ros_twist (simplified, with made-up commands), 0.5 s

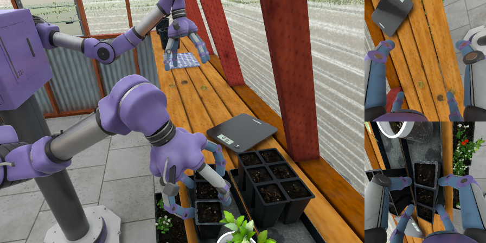R 734 -571 1060, 47 -4 -88, -56 76 -33, 98, tips 0 -59 178, 58 0 178, 0 58 178, -58 0 178. L 758 54 1176, 14 -26 -95, -86 -52 1, 195, tips 0 110 179, 110 0 179, 0 -110 179, -110 0 179. Camera 669 -940 1484, 4 85 -53, 100 -8 -4

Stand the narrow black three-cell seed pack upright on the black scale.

right_twist: {linear: {x: 0.005, y: -0.001, z: -0.014}, angular: {x: 0.00, y: 0.00, z: 0.00}}
right_gripper: {position: 0.099}
right_thumb: {thumb_x: 0.000, thumb_y: 0.010, thumb_z: 0.000}
right_index: {index_x: -0.009, index_y: 0.000, index_z: 0.002}
right_middle: {middle_x: 0.000, middle_y: -0.009, middle_z: 0.001}
right_ring: {ring_x: 0.009, ring_y: 0.000, ring_z: 0.002}
left_twist: {linear: {x: 0.000, y: 0.000, z: 0.000}, angular: {x: 0.00, y: 0.00, z: 0.00}}
left_gripper: {position: 0.195}
left_thumb: {thumb_x: 0.000, thumb_y: 0.000, thumb_z: 0.000}
left_index: {index_x: 0.000, index_y: 0.000, index_z: 0.000}
left_middle: {middle_x: 0.000, middle_y: 0.000, middle_z: 0.000}
left_ring: {ring_x: 0.000, ring_y: 0.000, ring_z: 0.000}
